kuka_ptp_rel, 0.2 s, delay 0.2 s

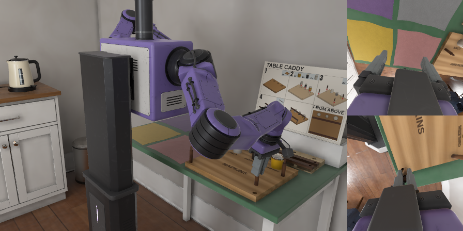R joints 116 135 44 139 -80 -100 -43, 242 -376 100, 2 21 -98, 100 -9 0, 12. L joints 132 40 41 122 -51 -70 82, 418 171 212, 0 0 -100, 1 -100 0, 94. Torso joints 825. Base. Camera -561 -871 567, 62 72 -29, 76 -65 1

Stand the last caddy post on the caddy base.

R: PTP_REL {A1 -1.66, A2 -1.26, A3 0.19, A4 -0.50, A5 -0.72, A6 2.58, A7 -0.80}
R: GRIP(0.3)
L: PTP_REL {A1 -0.12, A2 -0.03, A3 -0.04, A4 -0.02, A5 -0.16, A6 0.12, A7 0.01}
SET_torso({t1 0.9})
